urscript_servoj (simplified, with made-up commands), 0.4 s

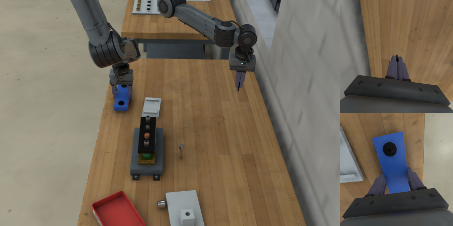R joints 25 -2 -132 81 -42 -58 39, -40 7 22, 0 0 -100, -73 -68 0, 56. L joints -9 1 -3 99 41 -90 89, 360 281 142, 0 0 -100, -80 -60 0, 5. Torso joints 730. Base. Camera 991 -834 963, -53 59 -62, 73 68 2
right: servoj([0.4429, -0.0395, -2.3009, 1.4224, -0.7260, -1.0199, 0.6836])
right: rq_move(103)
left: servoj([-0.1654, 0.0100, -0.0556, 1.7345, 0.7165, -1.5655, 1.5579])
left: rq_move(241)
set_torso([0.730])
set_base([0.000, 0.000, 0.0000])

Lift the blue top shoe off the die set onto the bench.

right: servoj([0.4230, -0.0291, -2.2932, 1.3903, -0.6747, -1.0154, 0.6179])
right: rq_move(52)
left: rq_move(255)
set_base([0.000, 0.000, 0.0002])
